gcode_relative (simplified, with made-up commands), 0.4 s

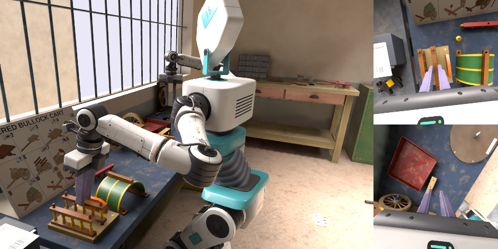R 450 -199 988, 0 0 -100, -87 -49 0, 26. L 169 580 886, 20 6 -98, 24 -97 -1, 15. Base. Camera -435 969 1334, 52 -80 -31, -83 -56 4

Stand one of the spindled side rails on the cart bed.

T2 G91 G1 X30.3 Y-21.1 Z49.9 A0.0 B0.0 C0.0 S0.1
